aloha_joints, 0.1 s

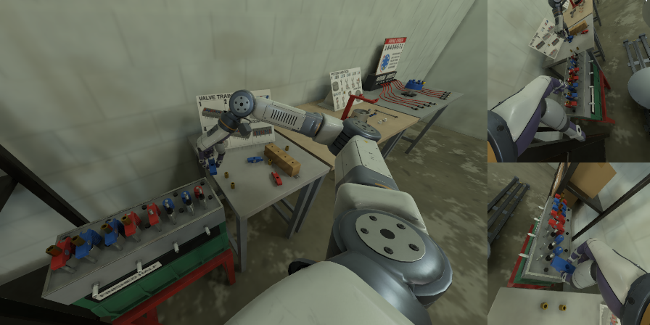R joints 78 67 -65 109 105 -69 -24, 498 -238 190, 1 2 -100, 43 90 2, 7, tips 15 33 124, 16 64 125, 7 45 62, -10 43 56, -22 42 51. L joints 65 63 -20 112 113 -103 -17, 410 285 320, 1 0 -100, -34 94 0, 96, tips 15 12 123, 21 -106 124, 4 -106 125, -13 -107 122, -28 -104 102. Torso joints 627. Base. Head -40 40. Camera 115 -54 548, 59 -49 -65, -64 -77 0
[1.130, 1.103, -0.348, 1.955, 1.966, -1.791, -0.297, 1.00, 0.015, 0.012, 0.123, 0.021, -0.106, 0.124, 0.004, -0.106, 0.125, -0.013, -0.107, 0.122, -0.028, -0.104, 0.102, 1.358, 1.171, -1.138, 1.907, 1.834, -1.205, -0.419, 0.07, 0.015, 0.033, 0.124, 0.016, 0.064, 0.125, 0.007, 0.045, 0.062, -0.010, 0.043, 0.056, -0.022, 0.042, 0.051, 0.627, 0.000, 0.000, 0.000, -0.695, 0.701]

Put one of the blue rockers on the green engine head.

[1.124, 1.106, -0.346, 1.958, 1.966, -1.787, -0.299, 1.00, 0.015, 0.012, 0.123, 0.021, -0.106, 0.124, 0.004, -0.106, 0.125, -0.013, -0.107, 0.122, -0.028, -0.104, 0.102, 1.369, 1.026, -1.148, 1.890, 1.802, -1.213, -0.399, 0.00, 0.016, 0.051, 0.118, 0.018, 0.045, 0.119, 0.007, 0.045, 0.062, -0.010, 0.043, 0.056, -0.021, 0.042, 0.051, 0.628, 0.000, 0.000, 0.000, -0.695, 0.701]
